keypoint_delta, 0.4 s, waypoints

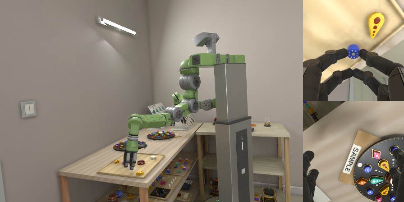R 225 378 1965, 0 100 0, -80 0 -60, 126, tips 18 -74 147, 18 74 147, -18 74 147, -18 -74 147. L -162 446 1154, -22 97 -7, 29 0 -96, 16, tips 18 16 146, 18 -17 146, -18 -7 142, -18 6 142. Base. Camera 497, -1 7 100, 100 7 0

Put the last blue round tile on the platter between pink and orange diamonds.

R500500500500500500500500500 L475486588496500515505500488t500495498i500507498m500494502r500505502 B500500500
